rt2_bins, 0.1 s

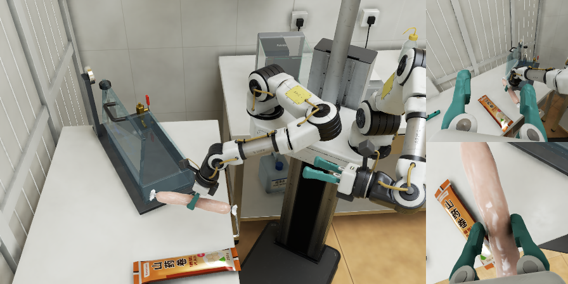R 423 -241 156, 28 -30 -91, -94 -30 -18, 37. L 461 116 517, 2 -100 -7, -92 0 -38, 72. Camera 1132 260 1154, -65 -39 -66, -52 86 0

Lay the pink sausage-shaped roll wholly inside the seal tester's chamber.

0 115 119 130 128 128 115 137 128 128 128 128 128 128 0
